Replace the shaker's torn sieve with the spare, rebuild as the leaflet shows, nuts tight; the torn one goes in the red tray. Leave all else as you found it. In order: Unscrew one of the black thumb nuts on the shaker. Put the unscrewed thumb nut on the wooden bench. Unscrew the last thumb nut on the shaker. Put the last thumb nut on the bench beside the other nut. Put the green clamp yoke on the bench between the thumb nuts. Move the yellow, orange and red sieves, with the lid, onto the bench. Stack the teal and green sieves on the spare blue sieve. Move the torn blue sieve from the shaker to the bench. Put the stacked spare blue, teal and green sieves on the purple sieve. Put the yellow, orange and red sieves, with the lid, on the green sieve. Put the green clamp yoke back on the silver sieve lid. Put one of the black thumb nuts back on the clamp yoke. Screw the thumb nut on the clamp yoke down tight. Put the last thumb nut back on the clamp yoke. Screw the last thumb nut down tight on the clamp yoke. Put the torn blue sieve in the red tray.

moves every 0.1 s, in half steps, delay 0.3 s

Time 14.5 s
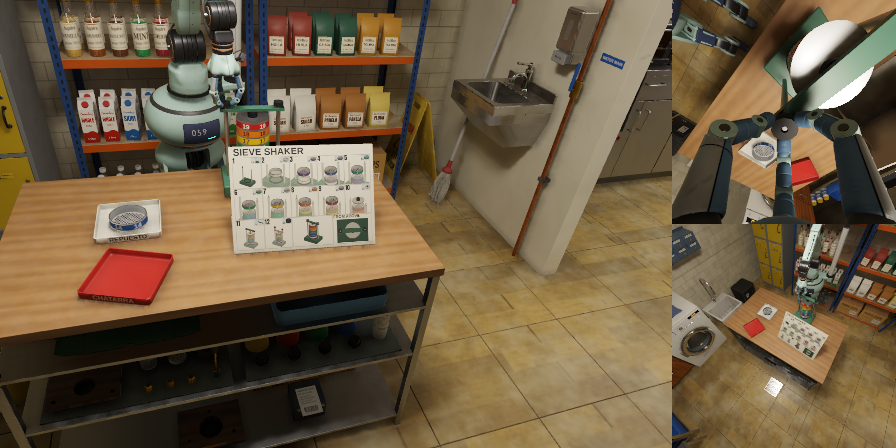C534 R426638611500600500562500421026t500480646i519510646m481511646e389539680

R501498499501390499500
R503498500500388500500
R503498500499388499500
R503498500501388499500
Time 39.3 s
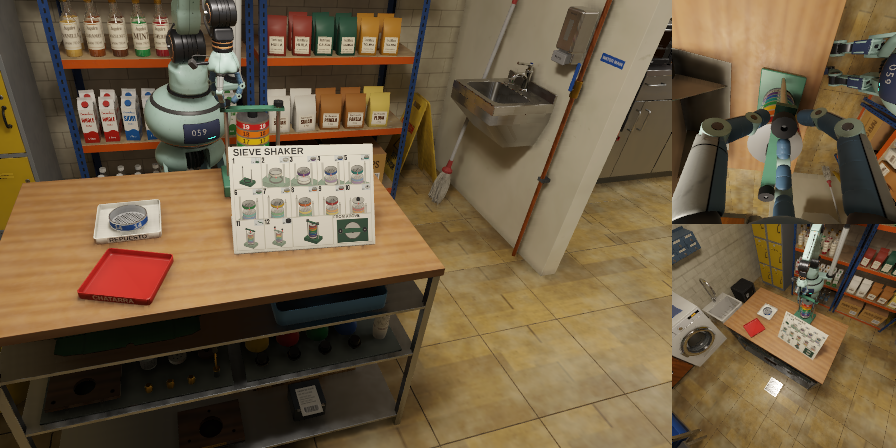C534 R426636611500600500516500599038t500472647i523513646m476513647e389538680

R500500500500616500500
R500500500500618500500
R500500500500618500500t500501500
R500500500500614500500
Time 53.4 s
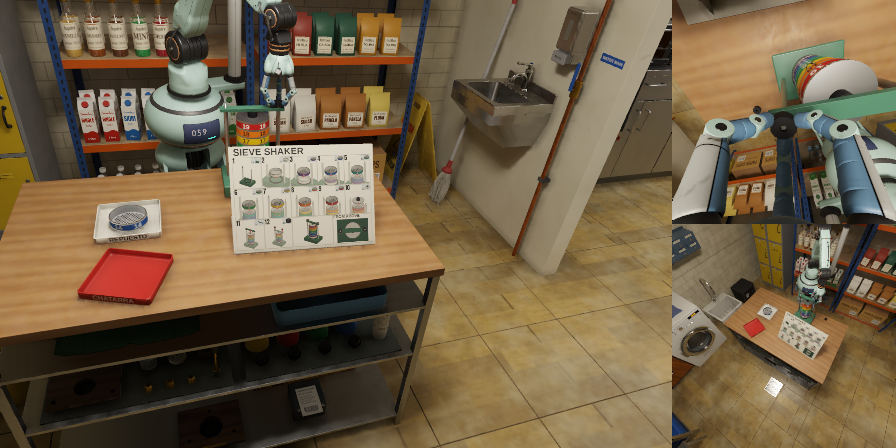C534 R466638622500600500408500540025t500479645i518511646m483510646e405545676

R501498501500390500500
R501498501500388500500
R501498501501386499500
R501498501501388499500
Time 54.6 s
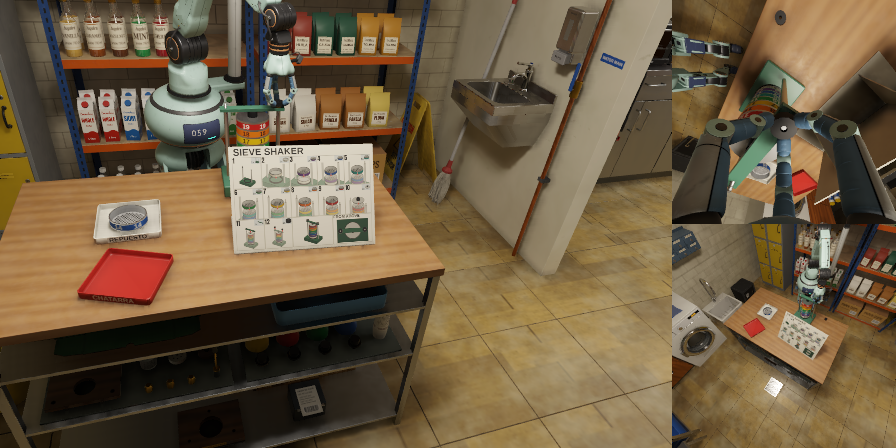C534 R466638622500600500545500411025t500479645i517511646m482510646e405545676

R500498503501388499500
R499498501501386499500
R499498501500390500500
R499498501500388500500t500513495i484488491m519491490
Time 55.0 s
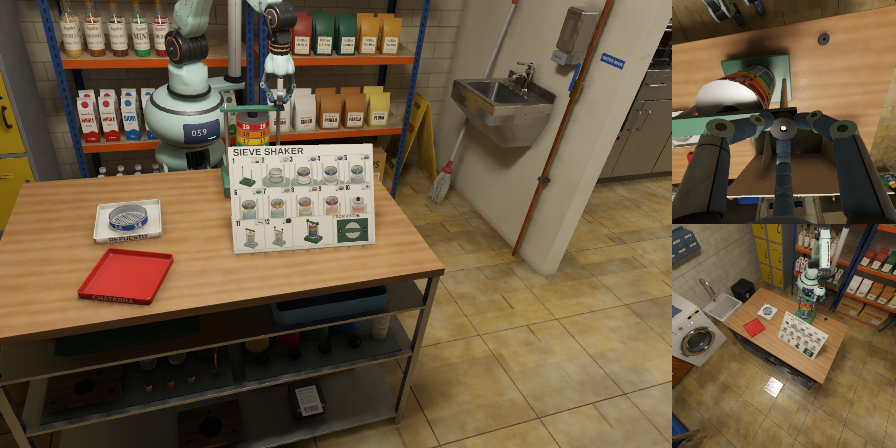C534 R466638622500600500597500477025t500479645i517511646m482510646e406545676

R499498501500388500500
R499498501500390500500
R499500501500388500500
R499500501500386500500
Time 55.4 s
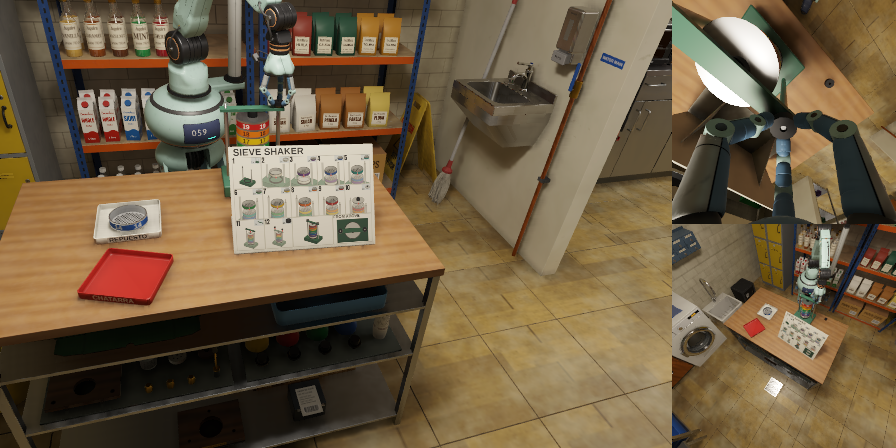C534 R466638622500600500581500559025t500479646i517511646m482510646e405545676

R500498500500386500500
R500498500500386500500
R500500500500386500500
R500500500500412500500
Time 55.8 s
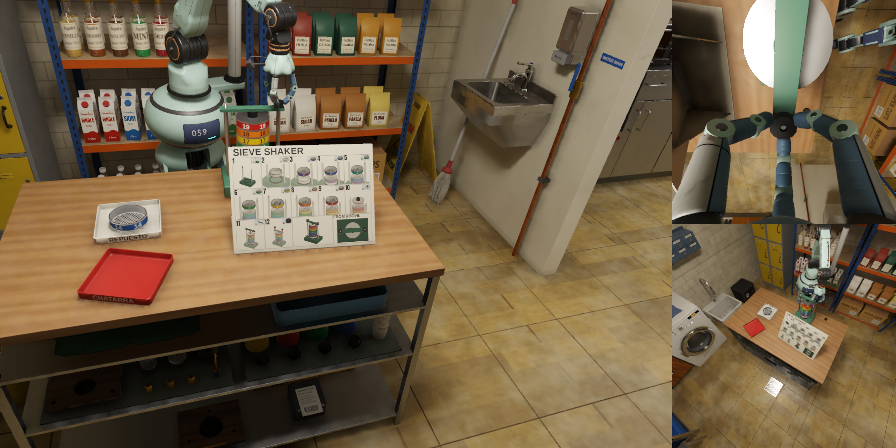C534 R466638622500600500509500600025t500478646i518510646m483510646e405545676

R500498500500460500500
hold
R500500500
hold
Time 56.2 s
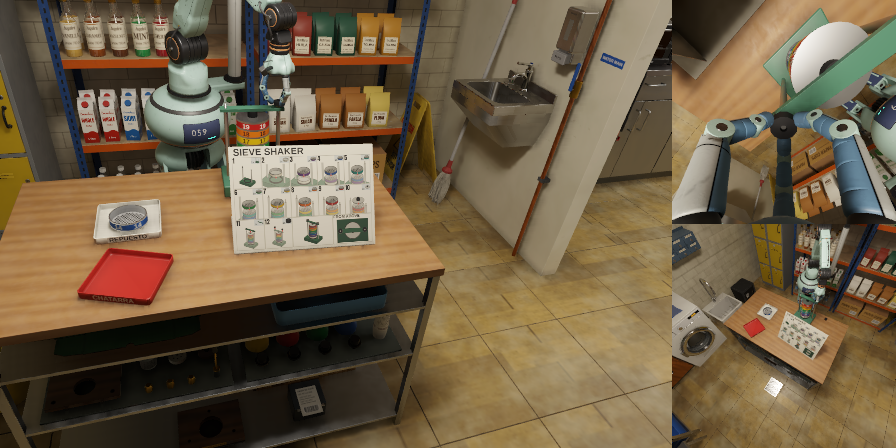C534 R466638622500600500441500581025t500479646i518510646m483510646e405545676

Rt500507497i491494496m509495496
R500500500501502501500t500501500i499500500m501500500
R500500500501506501500t500498500i502501500m498501500
R500500500500512500500t500496500i503502500m497502500
R500500500500536500500i503502500m497502500
R500500500500578500500i502501500
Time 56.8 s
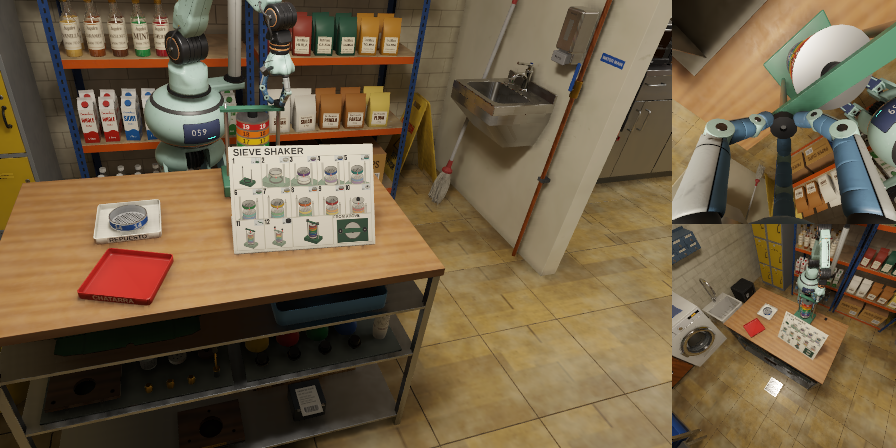C534 R466638622500600500441500580027t500478646i519511646m482510646e406545676

R501500499500608500500t500499500i502501500m497501500
R500500500500616500500t500499500m497501500
R500500500499616501500
R500500500499616501500i501501500
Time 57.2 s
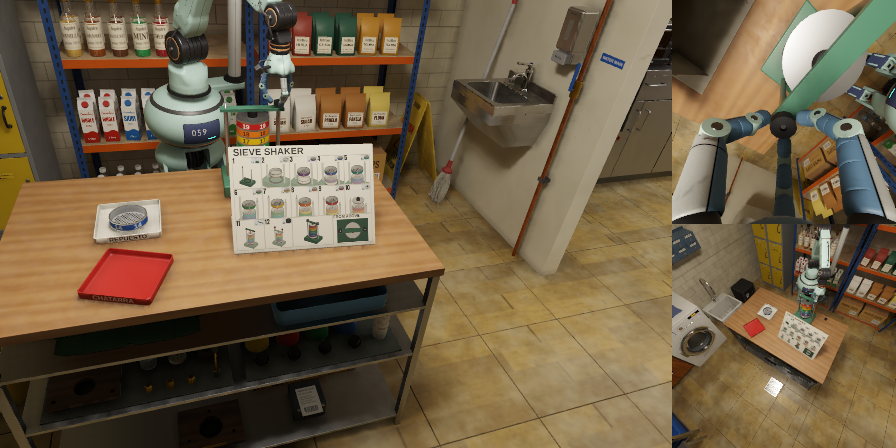C534 R466638622500600500469500595034t500474646i522513647m479513647e406545676

R500500500500618500500
R500500500500616500500t500499500
R500500500499616501500
R500500500499616501500
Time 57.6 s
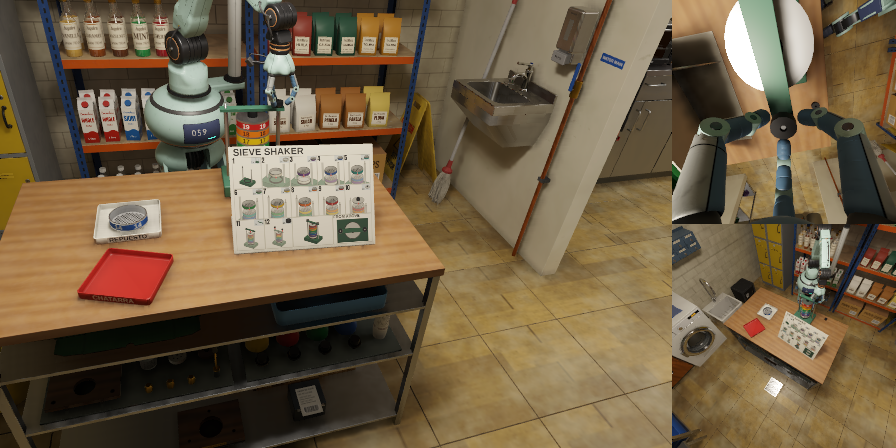C534 R466638622500600500554500584038t500473646i523513646m476513647e406545676

R500500500500614500500
R500500500500614500500
R500500500500616500500
R500500500500616500500
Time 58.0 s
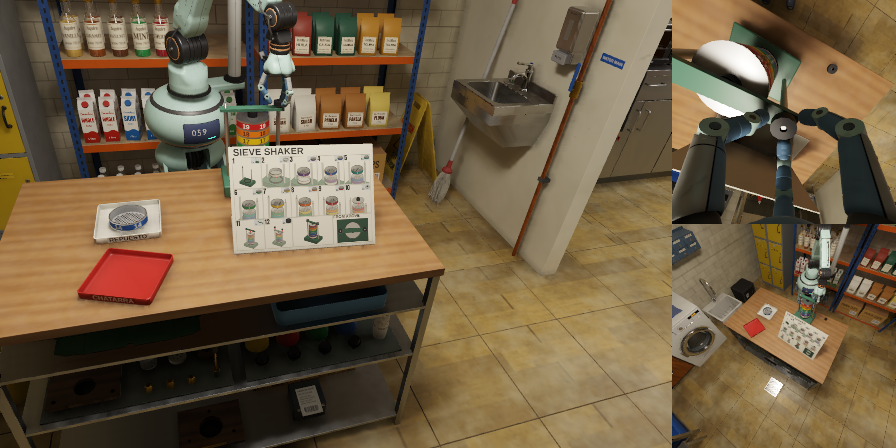C534 R466638622500600499599500511039t500472646i524514647m476514647e406545676

R500500500500618500500
R500500500500614500500
R500500500500614500500
R500500500499616501500
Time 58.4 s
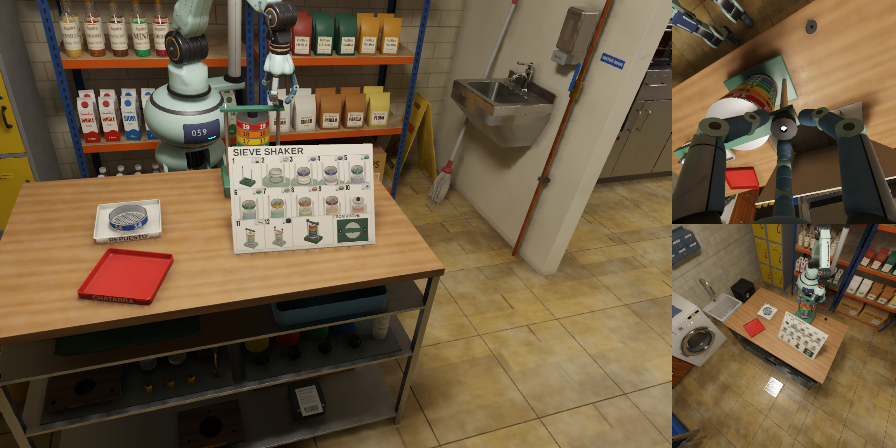C534 R466638622500600500571500430039t500472646i524514647m476514647e406545676

R500500500499618501500
R500500500500616500500
R500500500500614500500
R500500500499614501500
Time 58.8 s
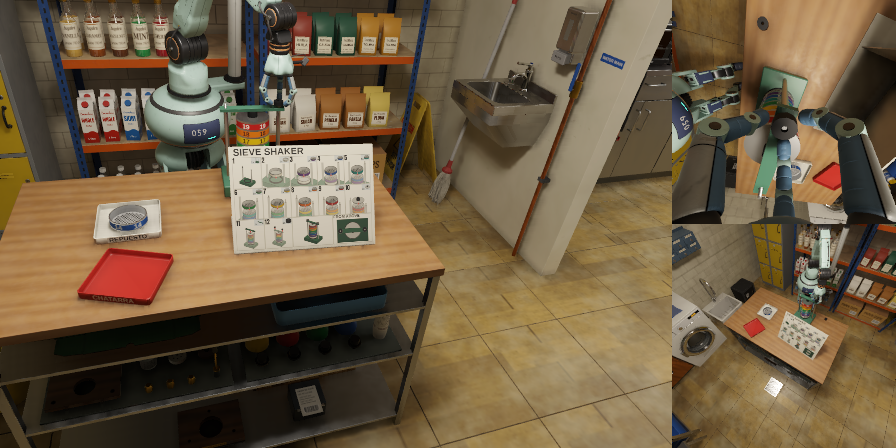C534 R466638622500600500491500400039t500472646i524514647m476514647e406545676

R500500500499614501500
R500500500500616500500
R500500500500616500500
R500500500499616501500
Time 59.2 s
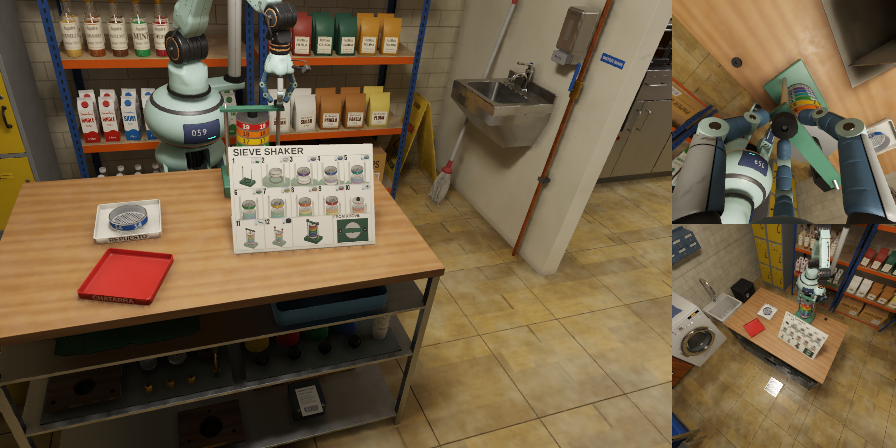C534 R466638622500600500417500444039t500472646i524514647m476514647e406545676

R500500500499588501500
R500500500500542500500
hold
hold
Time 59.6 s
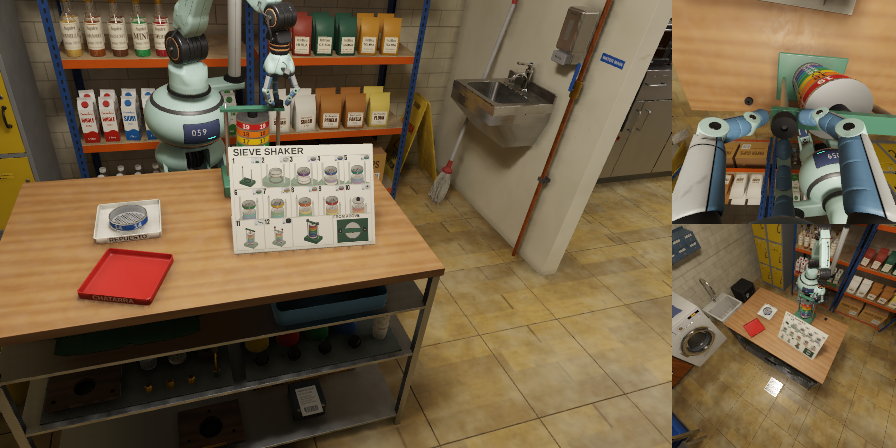C534 R466638622500600500404500528039t500472646i524514647m476514647e406545676

R500500500499498501500t500504500i496497500m504498500
R500500500499496501500
R500500500500490500500t500504500i496498500m504498500
R500500500501480499500t500504500i496498500m505497500
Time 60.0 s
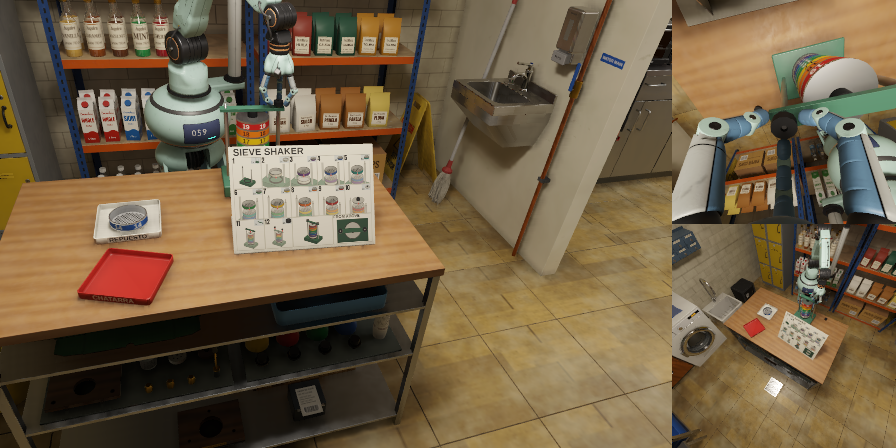C534 R466638622500600501411500546039t500472646i524514647m476514647e406545676

R500500500501444499500t500504500i496498500
R500500500500406500500t500502500i500499500m502499500
R500500500500386500500t500504498i494495497m507497497
R500500500501384499500t500509496i488492493m513494493
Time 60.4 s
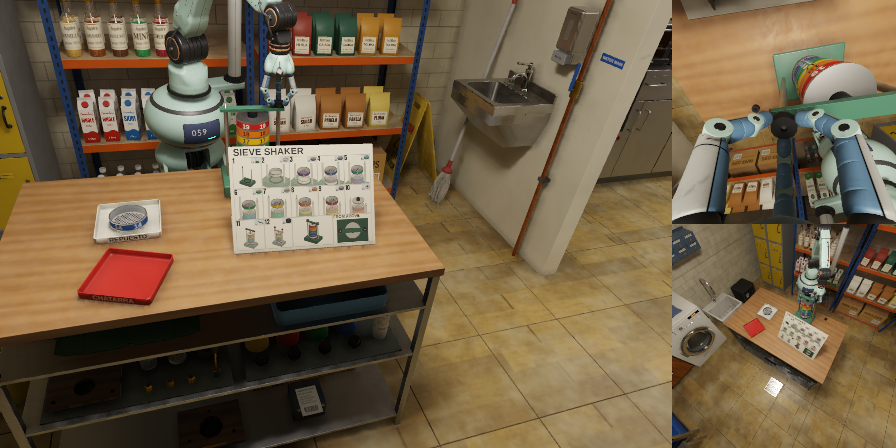C534 R466638622500600500407500538029t500477646i520512647m481511647e406545676

R500500500501382499500t500512494i483489490m517491490
R500500500500386500500i484489491
R501498501500384500500m516492492
R501498501501384499500i485490492
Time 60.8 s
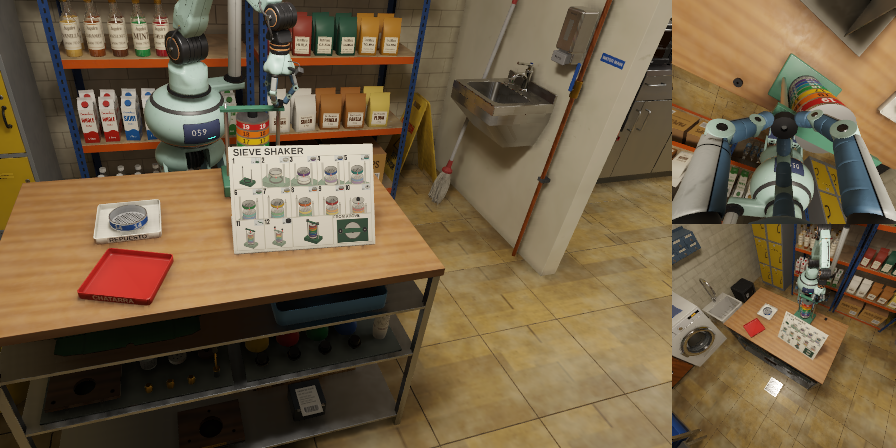C534 R466638622500600500408500460027t500478646i518511647m482510647e406545676

R501498501501386499500
R501498501501384499500
R501498501501382499500
R501498501500386500500
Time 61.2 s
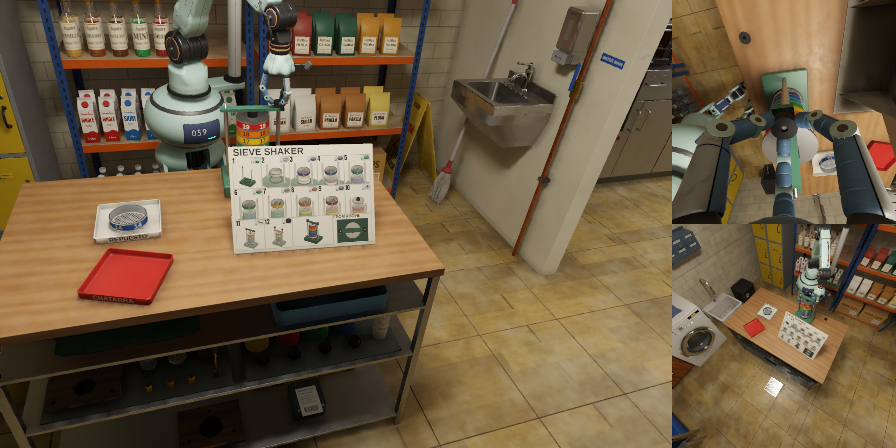C534 R466638622500600500472500404025t500479646i518511646m482510646e406545676

R501498501500384500500
R501498501501384499500
R501498501501384499500
R500498503500386500500
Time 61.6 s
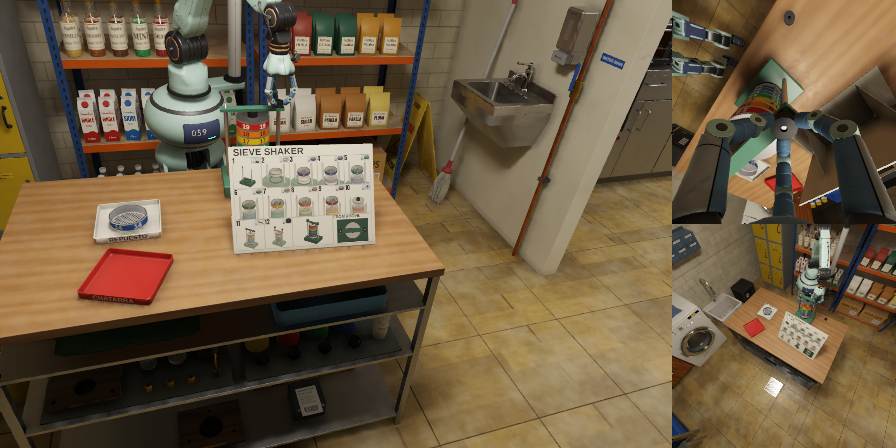C534 R466638622500600500557500418025t500479646i518511646m482510646e406545676

R500498503500386500500m517493491
R499498501501386501500
R499498501501384501500
R499498501500386500500
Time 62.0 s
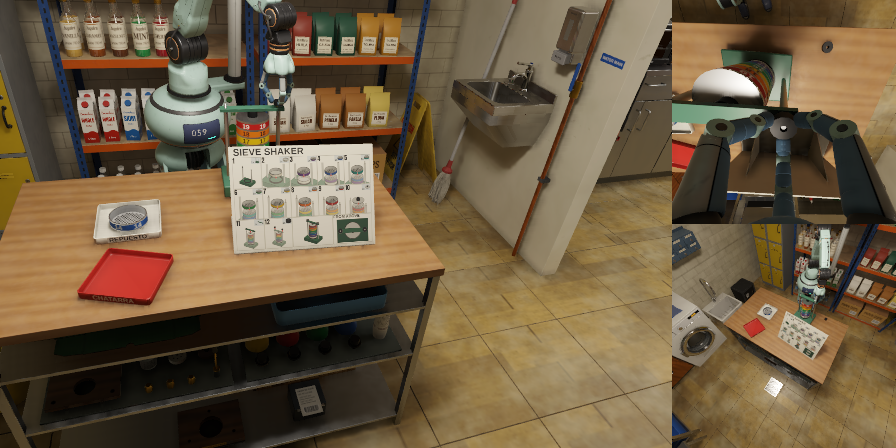C534 R466638622500600500600500493025t500479646i518511646m482509646e405545676

R499498501501386499500
R499498501501384499500
R500498500500384500500
R500498500500386500500
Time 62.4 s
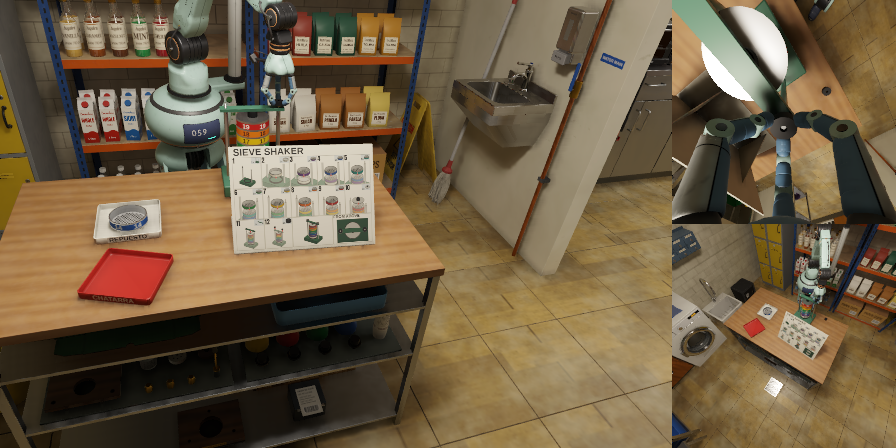C534 R466637622500600500569500572025t500479646i518511646m482510646e406545676

R500498500500384500500
R500498500501392499500
R500498500501434499500
R500498500500478500500
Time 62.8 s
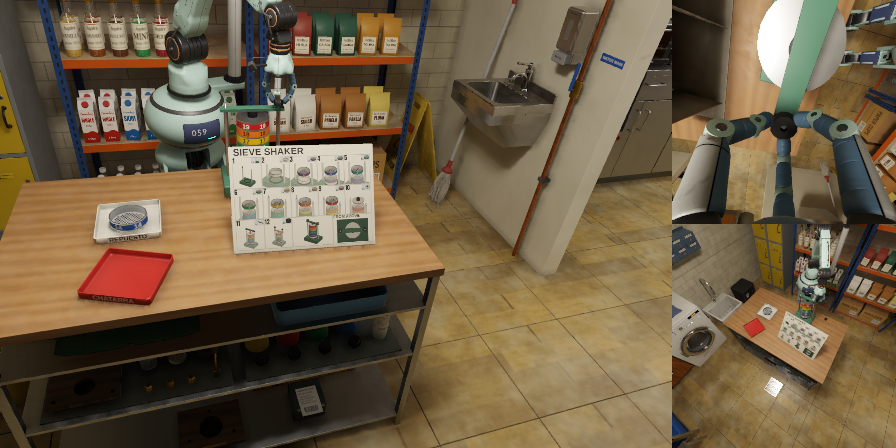C534 R466637622500600500488500599025t500479646i518510646m483510646e406545676

hold
hold
hold
hold
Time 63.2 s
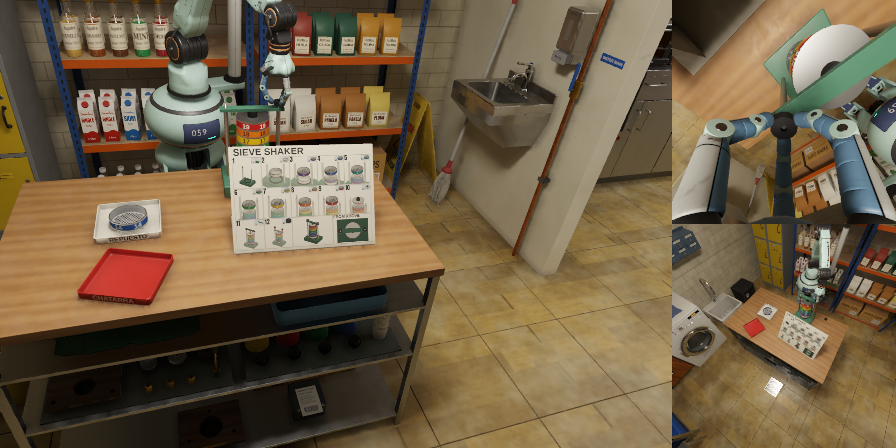C534 R466637622500600500440500580025t500479646i518510646m483510646e406545676

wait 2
R501496499500502500500t500506498i492495497m508496497
R501496499500504500500t500499500i499500500m501500500
R500498500500508500500t500498500i502501500m498501500
R500498500500518500500t500496500i503502500m497501500
R500500500500556500500i502501499m497501499
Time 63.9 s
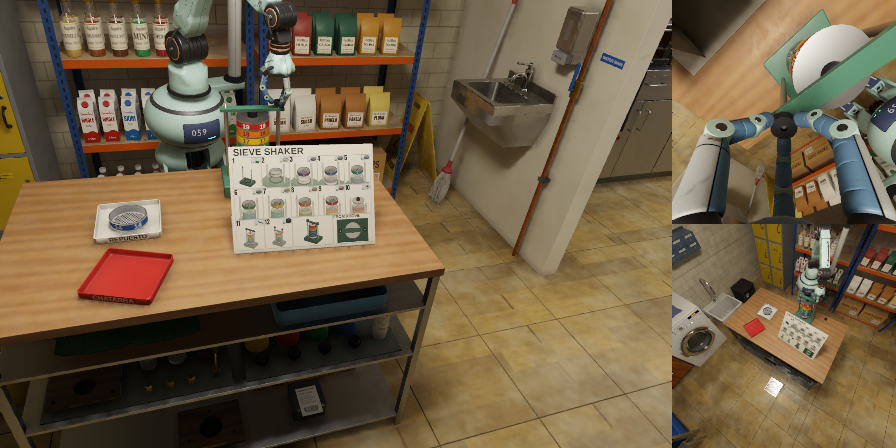C534 R466637622500600500441500581026t500479646i519511646m483510646e406545676

R500500500500596500500t500499500
R500500500499612501500t500499500i502501500m497502500
R500500500499616501500t500499500
R500500500499616501500t500498501
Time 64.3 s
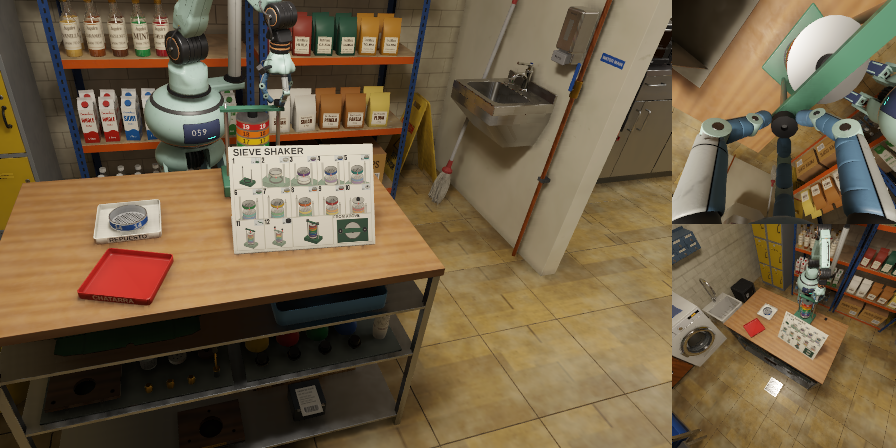C534 R466637622500600500460500592033t500475646i521512647m480512646e406545676

R500500500500614500500i501501500
R500500500500616500500
R500500500500616500500m499500500
R500500500499616501500
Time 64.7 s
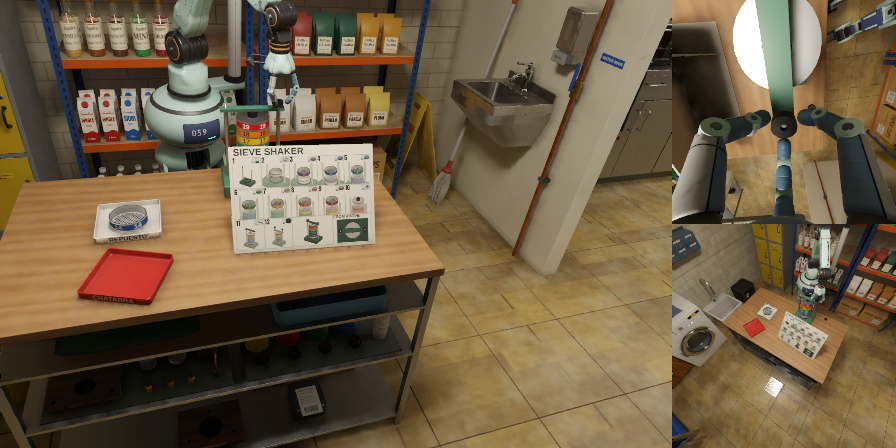C534 R466637622500600500544500590037t500474646i523513647m477513646e406545676

R500500500499614501500
R500500500500616500500
R500500500500618500500
R500500500500616500500
